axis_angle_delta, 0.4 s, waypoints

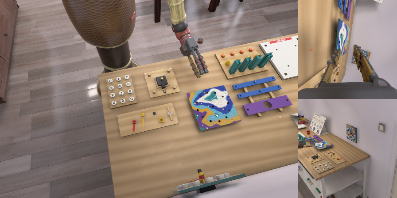R 661 -212 102, 64 -71 -29, 29 -12 95, 46. Base. Camera 617 -805 884, -18 41 -89, 94 34 -3

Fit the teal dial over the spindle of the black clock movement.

position: 2.4 0.6 -3.0; rotation: -0.22 -0.80 -0.56 16.2
base: 0.0 0.0 0.0
